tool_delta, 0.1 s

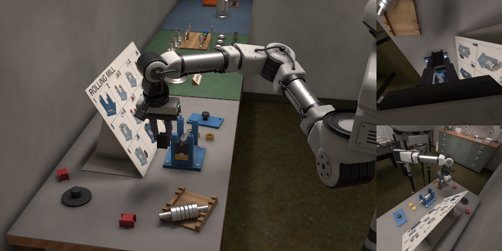R -65 630 1064, 10 98 15, -97 6 23, 28. Base. Camera 788, 1 49 87, 100 -1 0

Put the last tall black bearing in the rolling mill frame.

R488496490494502482472 B500500500
